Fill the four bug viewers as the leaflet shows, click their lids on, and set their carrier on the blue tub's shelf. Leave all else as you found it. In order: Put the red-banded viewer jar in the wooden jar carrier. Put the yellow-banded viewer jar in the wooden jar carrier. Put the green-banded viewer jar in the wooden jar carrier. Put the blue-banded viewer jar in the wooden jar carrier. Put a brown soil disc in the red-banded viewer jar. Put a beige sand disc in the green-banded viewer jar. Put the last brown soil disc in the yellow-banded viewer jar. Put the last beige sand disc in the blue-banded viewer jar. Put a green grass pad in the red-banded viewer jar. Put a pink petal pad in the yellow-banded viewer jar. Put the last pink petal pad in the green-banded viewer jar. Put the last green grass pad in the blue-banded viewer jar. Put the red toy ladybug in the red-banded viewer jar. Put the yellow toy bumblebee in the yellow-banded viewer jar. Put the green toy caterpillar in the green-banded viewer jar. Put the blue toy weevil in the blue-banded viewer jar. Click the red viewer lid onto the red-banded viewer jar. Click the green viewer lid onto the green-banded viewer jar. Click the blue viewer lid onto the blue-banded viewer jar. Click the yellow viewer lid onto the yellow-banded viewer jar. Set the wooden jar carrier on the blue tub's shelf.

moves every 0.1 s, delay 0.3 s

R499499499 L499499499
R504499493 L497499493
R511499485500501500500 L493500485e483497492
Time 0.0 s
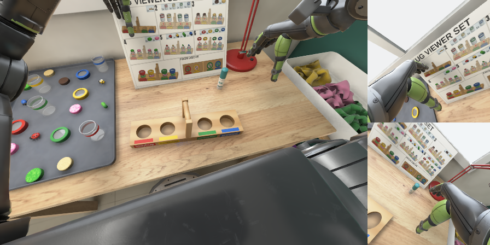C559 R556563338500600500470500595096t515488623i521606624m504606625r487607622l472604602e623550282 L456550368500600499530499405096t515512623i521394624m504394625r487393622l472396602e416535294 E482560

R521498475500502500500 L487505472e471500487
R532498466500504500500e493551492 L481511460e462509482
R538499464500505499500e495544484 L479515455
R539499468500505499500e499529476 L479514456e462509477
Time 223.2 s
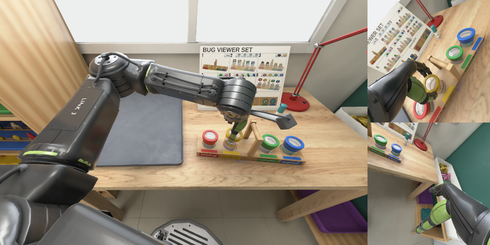C545 R623568232500600500547500588096t515488623i521606624m504606625r487607622l472604602e610583171 L542588326500600499444499417048t516484624i525421625m506421625r490457556l478458551e455539331 E520545

L500503501
L498502500
L497501499500500500500
L498501498
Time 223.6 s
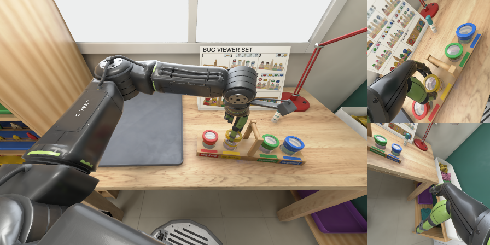C545 R623568232500600500547500588096t515488623i521606624m504606625r487607622l472604602e610583171 L543590326492598481445480419048t516484624i525421625m506421625r490457556l478458551e457541331 E520545

L498501498501500499500
L498501499504500497500
L497501499506500496500
L498502498508500495500
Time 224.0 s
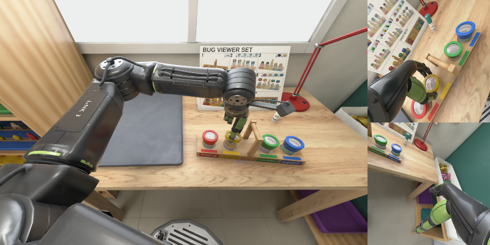C545 R623568232500600500547500588096t515488623i521606624m504606625r487607622l472604602e610583171 L542591326492598481445480419048t516484624i525421625m506421625r490457556l478458551e457541331 E520545

L498502498508500494500e495498500
L498502498506500495500
L499501499505500497500
hold
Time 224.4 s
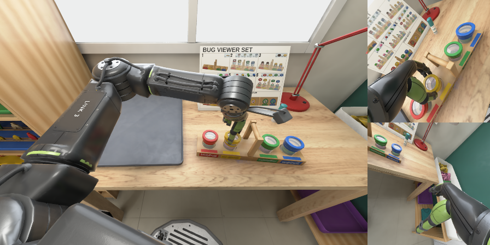C545 R623568232500600500547500588096t515488623i521606624m504606625r487607622l472604602e610583171 L542592325497599490444490417048t516484624i525421625m506421625r490457556l478458551e455542331 E520545

hold
L499500501500500499500
hold
Li496522495m500520495
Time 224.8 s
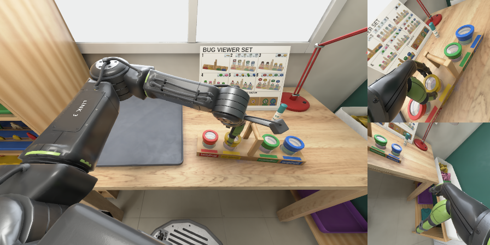C545 R623568232500600500547500588096t515488623i521606624m504606625r487607622l472604602e610583171 L542593325502600497444499417048t516484624i525421625m506421625r490457556l478458551e454541332 E520545

hold
L500503500
L500506500
L499507500
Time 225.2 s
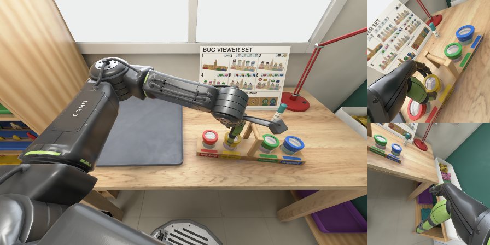C545 R623568232500600500547500588096t515488623i521606624m504606625r487607622l472604602e610583171 L542593325503600497444499417048t516484624i524421625m506421625r490457556l478458551e453541332 E520545

L499509500
L499510500
L499511500
hold
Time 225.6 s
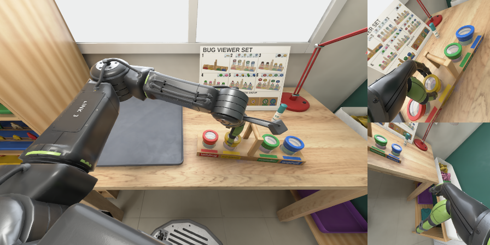C545 R623568232500600500547500588096t515488623i521606624m504606625r487607622l472604602e610583172 L542593325504600498444500417048t516484624i523421625m506421625r490457556l478458551e453542332 E520545

L499511500t503460487i499521496m500520494
hold
hold
L499505500t501479496i498510499m500510498
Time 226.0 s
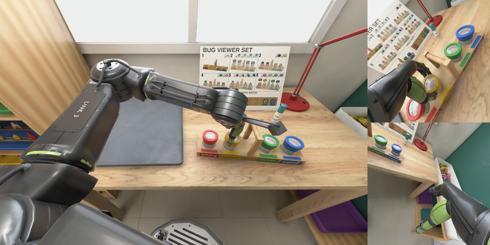C545 R623568232500600500547500588096t515488623i521606624m504606625r487607622l472604602e610583172 L542594326504600498444500417048t516485624i523421625m506421625r490457556l478458551e453542332 E520545

L499501500t500500501i499500500m500500501
L499501500t500502500i499498500m500498500
L499500500t500503500i500496500m500496500
L498493500499499498500t500511499i500490500m500490500r500501502l500501501
L498485500499497495500t500523498i500478499m500476499r500504504l501502505
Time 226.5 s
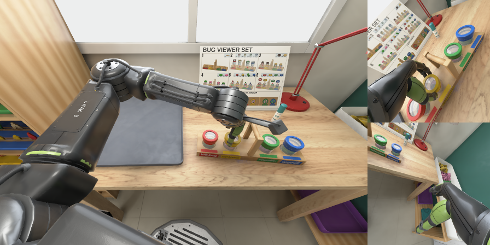C545 R623568232500600500547500588096t515488623i521606624m504606625r487607622l472604602e610583171 L542593325503600497444500417051t516487625i524420625m506420625r490457556l478458551e453542332 E520545

L497483501497494488500t500524498i500480499m500477500r500501505l500501503
L497484501495491482500t500514499m500486500r500501503l501501505
L496487501494489479500i500495499r500499504l501501504
L497489499494489478500e478513500
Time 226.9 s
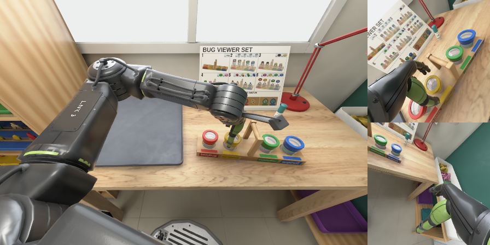C545 R623568232500600500547500588096t515488623i521606624m504606625r487607622l472604602e610583171 L542590325509600496447502415086t516504624i524402626m506402625r490459559l478460554e452542332 E520545

L498490498494489478500r500500503l500500502e480517500
L500491496494489478500e485520500
L502494494494489478500r500500502l500500501
L504497493495489478500r500501501
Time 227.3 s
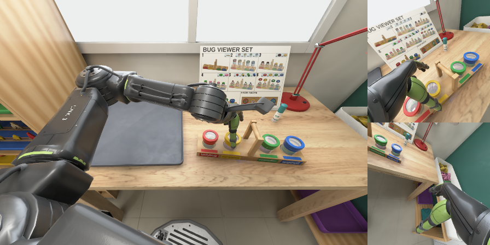C545 R623567232500600500547500588096t515488623i521606624m504606625r487607622l472604602e610583171 L542584325537593492461508408096t516513623i524394624m506393625r490459563l479461558e442546332 E520545

L506499495495490481500r500501501
L507501498496493485500
L507503504497495490500
L506504509498497495500
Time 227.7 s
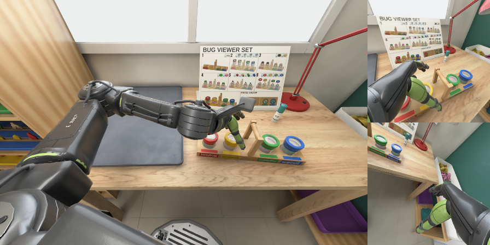C545 R623568232500600500547500588096t515488623i521606624m504606625r487607622l472604602e610583171 L544581322566575494480510402096t516512623i524394624m506393626r490459565l479461559e438557332 E520545

L503503508500499498500
hold
hold
hold
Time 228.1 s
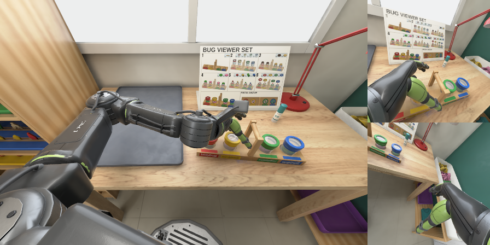C545 R623568232500600500547500588096t515488623i521606624m504606625r487607622l472604602e610583171 L548582324578563497490508401096t516512623i524394624m506393626r490460566l479461559e439565331 E520545

L506504500500500499500e508501500
L513509500e513504501
L515510500
L514509499
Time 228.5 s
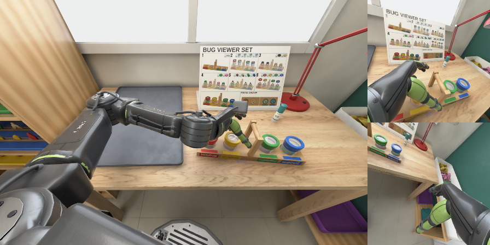C545 R623568232500600500547500588096t515488623i521606624m504606625r487607622l472604602e610583171 L548582324578562497490508401096t516512623i524394624m506393626r490460566l479461559e439565331 E520545

L513508499
L511506500
L506504500
L501501499500501499500
